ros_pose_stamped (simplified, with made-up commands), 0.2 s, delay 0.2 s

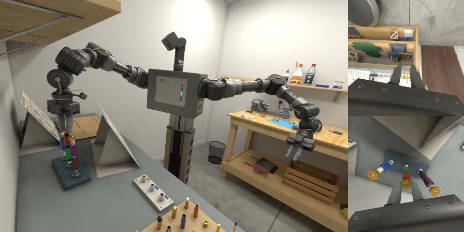R 652 -205 1065, 0 0 -100, -23 97 0, 24. L 94 701 975, 59 -32 -74, 54 84 7, 22. Base. Camera 1010 448 1341, -87 -40 -28, -44 89 9
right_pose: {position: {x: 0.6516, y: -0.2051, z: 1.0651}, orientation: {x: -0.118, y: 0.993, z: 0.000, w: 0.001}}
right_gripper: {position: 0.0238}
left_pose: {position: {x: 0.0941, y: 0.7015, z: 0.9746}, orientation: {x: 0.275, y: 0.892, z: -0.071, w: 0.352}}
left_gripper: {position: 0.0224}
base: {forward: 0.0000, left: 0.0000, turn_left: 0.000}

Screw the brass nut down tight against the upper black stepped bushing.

right_pose: {position: {x: 0.6516, y: -0.2047, z: 1.0641}, orientation: {x: -0.316, y: 0.949, z: 0.001, w: 0.000}}
right_gripper: {position: 0.0388}
left_pose: {position: {x: 0.0942, y: 0.7013, z: 0.9748}, orientation: {x: 0.275, y: 0.892, z: -0.071, w: 0.351}}
